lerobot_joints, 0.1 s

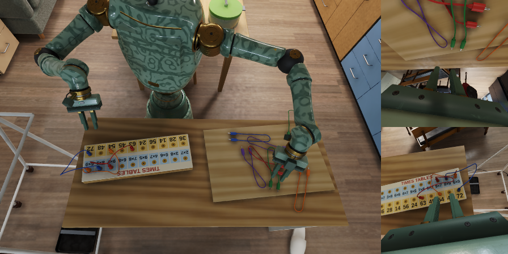R joints 72 33 -58 117 90 -111 -102, 512 -88 1081, 50 26 -83, 47 -88 1, 25. L joints 72 95 -76 79 -91 62 139, 428 657 1016, 49 -3 -87, 6 100 0, 25. Torso joints 354. Base. Camera 763 375 1849, -45 -12 -89, -33 94 4
{"right_j1.pos": 71.9, "right_j2.pos": 32.8, "right_j3.pos": -57.5, "right_j4.pos": 117.1, "right_j5.pos": 89.9, "right_j6.pos": -110.6, "right_j7.pos": -101.9, "right_grip.pos": 22, "left_j1.pos": 71.7, "left_j2.pos": 95.4, "left_j3.pos": -75.5, "left_j4.pos": 79.2, "left_j5.pos": -91.0, "left_j6.pos": 62.3, "left_j7.pos": 138.7, "left_grip.pos": 23, "t1.pos": 354.4, "forward.pos": 0.0, "left.pos": 0.0, "turn_left.pos": 0.0}

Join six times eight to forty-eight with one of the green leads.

{"right_j1.pos": 72.3, "right_j2.pos": 33.0, "right_j3.pos": -57.1, "right_j4.pos": 115.2, "right_j5.pos": 90.7, "right_j6.pos": -110.4, "right_j7.pos": -103.5, "right_grip.pos": 22, "left_j1.pos": 69.6, "left_j2.pos": 95.7, "left_j3.pos": -78.4, "left_j4.pos": 79.1, "left_j5.pos": -90.2, "left_j6.pos": 54.0, "left_j7.pos": 148.2, "left_grip.pos": 23, "t1.pos": 354.4, "forward.pos": -0.1, "left.pos": 0.0, "turn_left.pos": 0.0}
